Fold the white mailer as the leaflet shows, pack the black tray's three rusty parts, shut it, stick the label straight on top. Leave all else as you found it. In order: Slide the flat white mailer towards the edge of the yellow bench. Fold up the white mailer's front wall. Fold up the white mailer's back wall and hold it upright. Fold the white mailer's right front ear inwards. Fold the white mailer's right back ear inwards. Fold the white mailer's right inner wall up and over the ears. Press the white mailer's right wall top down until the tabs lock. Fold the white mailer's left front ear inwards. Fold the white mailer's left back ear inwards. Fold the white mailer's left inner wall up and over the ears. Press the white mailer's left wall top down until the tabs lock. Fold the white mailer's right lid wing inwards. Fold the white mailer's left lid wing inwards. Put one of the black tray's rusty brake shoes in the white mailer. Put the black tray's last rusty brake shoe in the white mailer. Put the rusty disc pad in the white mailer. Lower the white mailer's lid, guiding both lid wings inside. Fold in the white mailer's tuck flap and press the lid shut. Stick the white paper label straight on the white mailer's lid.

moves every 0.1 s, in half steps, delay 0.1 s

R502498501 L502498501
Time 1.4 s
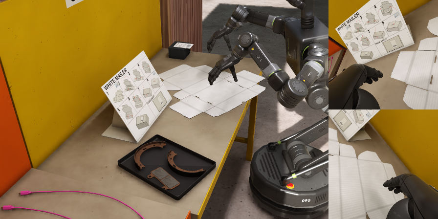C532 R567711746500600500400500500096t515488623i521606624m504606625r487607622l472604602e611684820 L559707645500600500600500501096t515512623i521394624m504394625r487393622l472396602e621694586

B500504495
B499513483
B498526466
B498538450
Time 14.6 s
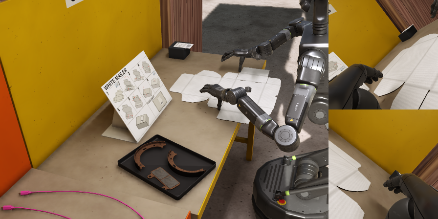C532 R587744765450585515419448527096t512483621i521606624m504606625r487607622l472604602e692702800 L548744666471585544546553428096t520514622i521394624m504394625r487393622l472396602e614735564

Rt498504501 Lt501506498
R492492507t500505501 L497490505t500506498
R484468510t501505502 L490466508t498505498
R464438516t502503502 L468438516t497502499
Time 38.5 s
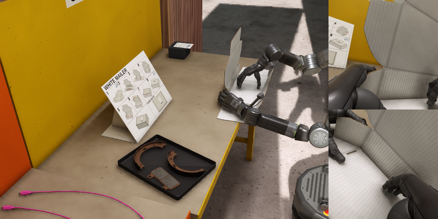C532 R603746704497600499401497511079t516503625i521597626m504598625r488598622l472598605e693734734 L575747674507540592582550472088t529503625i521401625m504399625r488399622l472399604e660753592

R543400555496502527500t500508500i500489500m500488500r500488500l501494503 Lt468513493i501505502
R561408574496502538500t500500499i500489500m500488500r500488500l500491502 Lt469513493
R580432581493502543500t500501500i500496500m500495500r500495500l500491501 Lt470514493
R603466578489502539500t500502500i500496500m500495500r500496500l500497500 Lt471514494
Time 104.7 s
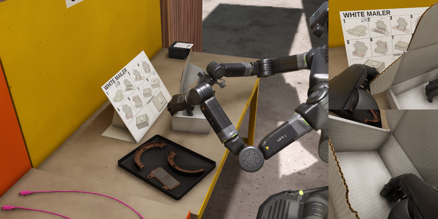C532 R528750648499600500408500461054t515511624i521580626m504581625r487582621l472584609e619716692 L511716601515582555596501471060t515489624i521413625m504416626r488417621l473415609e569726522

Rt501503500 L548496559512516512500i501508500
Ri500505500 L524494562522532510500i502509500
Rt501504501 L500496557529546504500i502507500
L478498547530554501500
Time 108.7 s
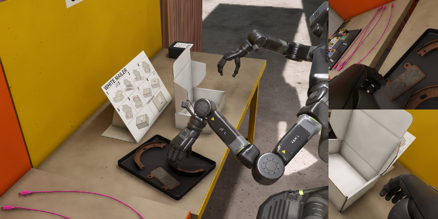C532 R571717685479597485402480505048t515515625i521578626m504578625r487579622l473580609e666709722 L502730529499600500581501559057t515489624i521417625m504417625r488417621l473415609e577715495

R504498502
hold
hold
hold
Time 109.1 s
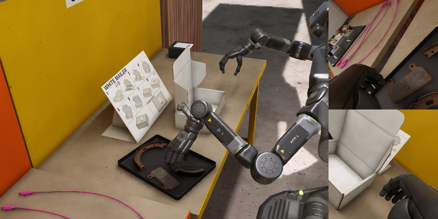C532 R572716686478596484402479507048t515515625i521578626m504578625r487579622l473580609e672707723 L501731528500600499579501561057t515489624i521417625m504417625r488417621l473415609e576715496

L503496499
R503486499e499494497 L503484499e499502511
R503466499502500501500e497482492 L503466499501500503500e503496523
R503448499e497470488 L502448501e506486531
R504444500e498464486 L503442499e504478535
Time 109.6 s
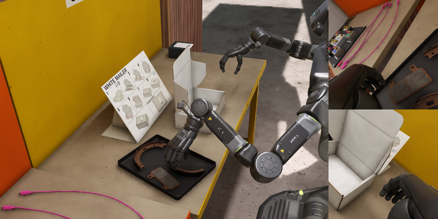C532 R572713686478596484403479507048t515515625i521578626m504578625r487579622l473580609e672706723 L501728528499600500580501561057t515489624i521417625m504417625r488417621l473415609e576715498

R502448501e497464488 L503446499e503476537
R499456502e497468488 L502458501e504478535
R499470502e501472487 L499472502e506484534
R500488500498500499500e502490490 L499488502499500497500e506500531
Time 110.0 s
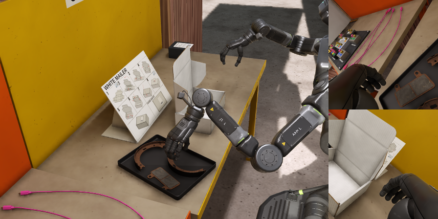C532 R572703686478596485403479507048t515515625i521578626m504578625r487579622l473580609e671698720 L502717528498600500579501561057t515489624i521417625m504417625r488417621l473415609e577710504

Le502508521
hold
hold
hold
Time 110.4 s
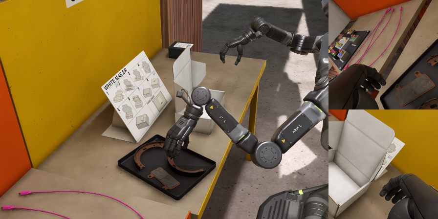C532 R572702686478596484402479507048t515515625i521578626m504578625r487579622l473580609e671697719 L501716528500600500579500561057t515489624i521417625m504417625r488417621l473415609e578711509

hold
L503496499t500501500i500499500
Lt500506501i501493501m500496501r500506499l500501500
Lt500514501i502488501m501488501r501526488l502518499
Lt500519499i502482499m501482500r502538469l505540485
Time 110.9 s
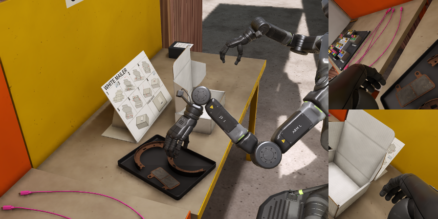C532 R572702686478596484402479507048t515515625i521578626m504578625r487579622l473580609e671697719 L501716528500600500579500561060t515491624i521415626m504416625r488419621l473415609e578711509

Lt500516498i502484498m502482499r502533456l505541464
Li501491498r502515460l504523455
Li501497499r501503478l501506471
Ll500499487
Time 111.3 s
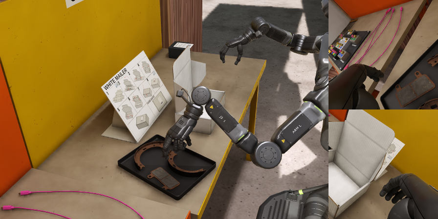C532 R572702686478596484402479507048t515515625i521578626m504578625r487579622l473580609e671697719 L501716528500600500579500561096t515511623i523395624m506395625r490460575l479462573e578711509

Lr500500498
L503502503499498502500t500495501i500510501m500506500r500500499l500499497
L501512512497498505500t500489501i500515501m500512500
L500522520495496506500t500488501i500514501m500512500
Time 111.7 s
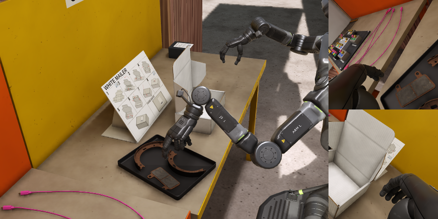C532 R572702686478596484402479507048t515515625i521578626m504578625r487579622l473580609e671697719 L501716528499600499579501561096t515511623i524398625m506396625r490460567l479461560e578711509

L499526522495496506500t500487500i500512500m500512500
L500526520495496506500t500488500i500512500m500512500
L500524520495496506500t500488500i500511500m500512500
L500524520495496506500t500488500i500510500m500512500
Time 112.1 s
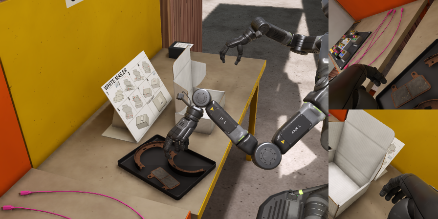C532 R572702686478596484402479507048t515515625i521578626m504578625r487579622l473580609e671697719 L501721532495600496577506563064t515494624i524417625m506413625r490460566l478461559e579714511

L501526522495496506500t500489500i500505500m500510500
L502526521495496506500t500497500i500504500m500505500
L500524520495496506500t500498500m500503500
L501524518497498507500t500498500i500502500
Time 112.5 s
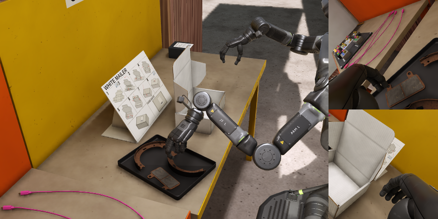C532 R572702686478596484402479507048t515515625i521578626m504578625r487579622l473580609e671697719 L500727536491599492575512565041t515482624i524426625m506425625r490460566l478461559e580717514

L500526515497498505500t501488498i499506499m500506499r500500498l500500498
L500528513498498504500t500498500i500501500m500501500r500500499l500501500
L500530509497498503500i500498500m500499500
L501532507r500500501
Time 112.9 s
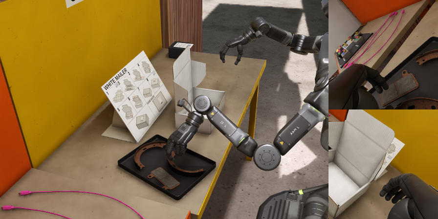C532 R572702686478596484402479507048t515515625i521578626m504578625r487579622l473580609e671697719 L499732539487599490574516566030t516475624i523430625m506429625r490460565l478461558e582720516

L501532503
L502530501t500501500
L501530498
L501532498
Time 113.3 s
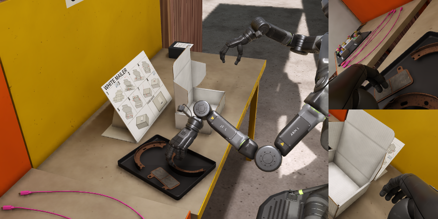C532 R572702686478596484402479507048t515515625i521578626m504578625r487579622l473580609e671697719 L499739541487598488573518566037t515479624i524427625m506427625r490460566l478461559e584722517

L503534499
L503532499
L503532499
L501526498
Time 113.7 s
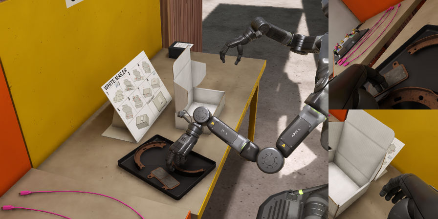C532 R572702686478596484402479507048t515515625i521578626m504578625r487579622l473580609e671697719 L499746540487598488573518566037t515479624i524427625m506427625r490460566l478462559e586724517

hold
hold
L501506498
hold
Lt500498500i500502500m500502500
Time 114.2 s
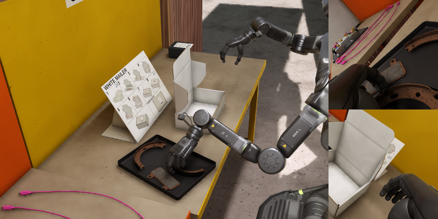C532 R572702686478596484402479507048t515515625i521578626m504578625r487579622l473580609e671697719 L499749541487598489573517566037t515479624i524427625m506427625r490460566l478462559e587725517

Lt500496500i500505500m500504500
Lm500504500
Lt500496500i500505500m500504500
Lt500497500i500505500m500504500
Lt500497500i500505500m500504500
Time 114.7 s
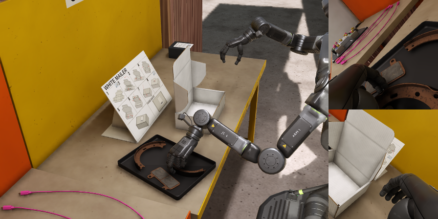C532 R572702686478596484402479507048t515515625i521578626m504578625r487579622l473580609e671697719 L500749541487598489573517566029t515476624i524432625m506432625r490460566l478462559e587725517

Lt500497500i500505500m500504500
Lt500497500i500505500m500504500
Lt500497500i500499500m500504500
Lt500501500m500505500
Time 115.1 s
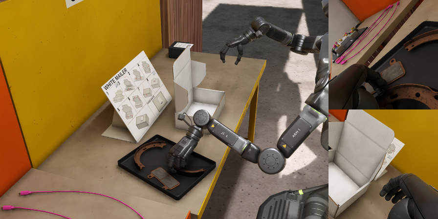C532 R572702686478596484402479507048t515515625i521578626m504578625r487579622l473580609e671697719 L499749541487598489573517566021t515473624i524437626m506437625r490460566l478462559e587725517

Lt501495499i499505499m500502499
Lt502482495i499512497m499508496r500499498l501499498
Lt503470489i498517494m499513493r500500497
Lt504466486i497517493m499515493r500500497l501499497
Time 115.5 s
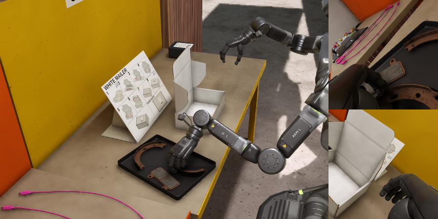C532 R572702686478596484402479507048t515515625i521578626m504578625r487579622l473580609e671697719 L499749541487598489573517566017t515472624i524439625m506439625r490460565l479461558e587725517

Li497517493r500500497
Lt504473489i497516494m500513494r500500497l500500498
Lt503480491i498515494m500512494r500500497l500500498
L503496499i497515494r500500497l500500498
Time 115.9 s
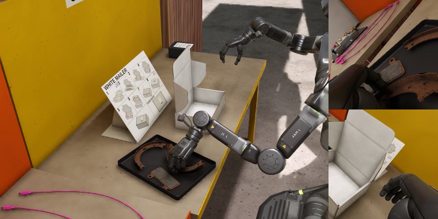C532 R572702686478596484402479507048t515515625i521578626m504578625r487579622l473580609e671697719 L499750540487598488573517566002t515461621i523444624m506444623r490460561l479460555e587725517

hold
Lr500499497l500499498
hold
hold
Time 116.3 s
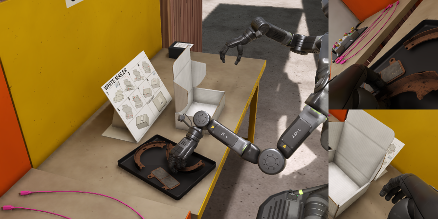C532 R572702686478596484402479507048t515515625i521578626m504578625r487579622l473580609e671697719 L499750540487598488573518566002t516461621i523444624m507444623r491459558l479460553e587725517

Lt502479491r499499499l500499499
hold
L501498498
Lr500499499l500500499
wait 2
L501492498e495494496
L501488498e495492496
L500482500e495492497
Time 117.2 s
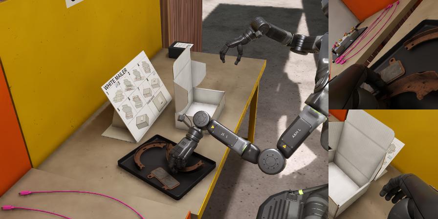C532 R572702686478596484402479507048t515515625i521578626m504578625r487579622l473580609e671697719 L499750540487598488573518566002t515461621i523444624m507444623r490458556l478458551e587725517

L502480501t501480491r500499500
L502470501
L503456499
L504422500
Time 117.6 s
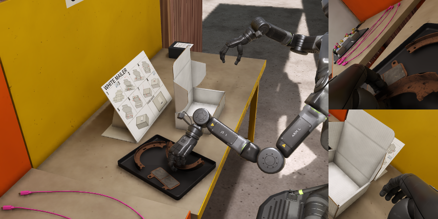C532 R572702686478596484402479507048t515515625i521578626m504578625r487579622l473580609e671697719 L499746540487598488573518566002t515461621i523444624m507444623r490457556l478458551e586724516

L506394505
L521388525501512503500
L540410551499526502500e484482497
L557446577499538502500e500498496
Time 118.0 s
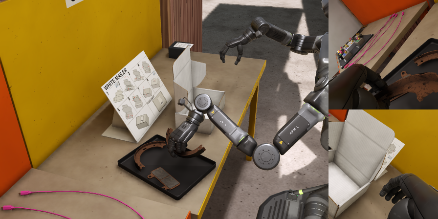C532 R572702686478596484402479507048t515515625i521578626m504578625r487579622l473580609e671697719 L501728542486598489575518564002t515461621i523444624m507444623r490457556l478458551e581719517

L567474593499546502500
L575492600499548502500
L575496600499550502500
L574494602501550503500
